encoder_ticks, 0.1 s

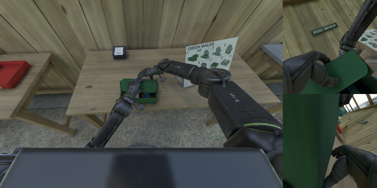R joints 72 17 -104 47 -35 38 84, 621 -30 891, 21 16 -96, 4 98 17, 81, tips 12 -6 103, 18 85 105, 3 89 105, -11 90 102, -24 88 86. L joints -2 12 -34 117 -26 -32 48, 486 2 986, 61 -39 -69, -73 5 -68, 42, tips 14 -14 104, 19 -69 106, 6 -69 105, -8 -34 49, -18 -33 46. Torso joints 818. Base. Head 0 58. Camera 120 1 1474, 53 0 -85, 0 -100 0
2862,2236,863,2579,1648,2482,3007,81,12,-6,103,18,85,105,3,89,105,-11,90,102,-24,88,86,2021,2180,1662,3384,1756,1682,2589,42,14,-14,104,19,-69,106,6,-69,105,-8,-34,49,-18,-33,46,818,0,0,2048,2048,2707

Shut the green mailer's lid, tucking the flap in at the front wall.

2862,2237,861,2582,1646,2482,3007,78,16,-6,103,22,79,107,3,89,106,-11,90,102,-23,88,86,2032,2184,1660,3372,1771,1684,2590,43,13,-12,105,19,-69,106,5,-66,105,-8,-34,53,-17,-33,49,818,0,0,2048,2047,2707
